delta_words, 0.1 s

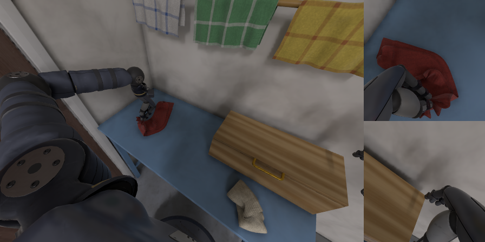R 470 352 140, 0 100 0, 57 0 82, 96, tips 15 -12 123, 21 106 124, 4 106 125, -13 107 122, -28 104 102. L -193 512 481, -40 83 -39, -61 -55 -57, 0, tips 14 -36 125, 19 -50 125, 4 -49 126, -13 -47 122, -28 -49 109. Base. Head 35 48. Camera 585, 0 74 67, 100 0 0

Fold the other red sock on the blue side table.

R right 0 L right 9 down 5 away 6 tipnear 3 ccw 1 tipleft 4t503475491i500514494m501507497r500500500l500500500 B500500500
